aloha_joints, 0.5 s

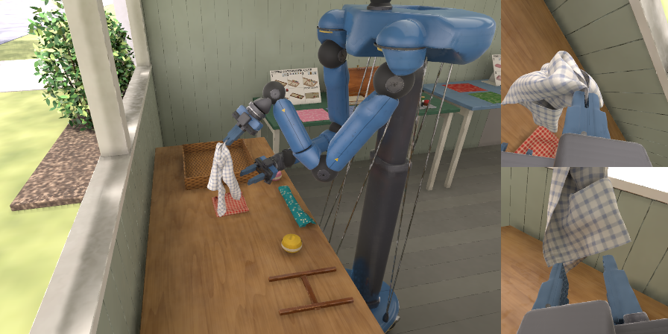R joints -22 -21 108 104 -6 -129, 479 -29 253, 88 47 -3, 44 -79 42, 39. L joints -29 22 128 -22 -107 64, 555 44 449, 72 1 -69, 53 -64 55, 2. Torso joints 803. Base. Camera 700 1114 929, -18 -86 -48, -98 21 -2
[-0.503, 0.388, 2.242, -0.377, -1.874, 1.120, 0.02, -0.386, -0.371, 1.885, 1.818, -0.108, -2.256, 0.41, 0.803, 0.000, 0.000, 0.000]

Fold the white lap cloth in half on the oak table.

[-0.503, 0.388, 2.242, -0.377, -1.874, 1.120, 0.05, -0.420, -0.350, 1.904, 1.291, -0.181, -1.694, 0.41, 0.803, 0.000, 0.000, 0.000]
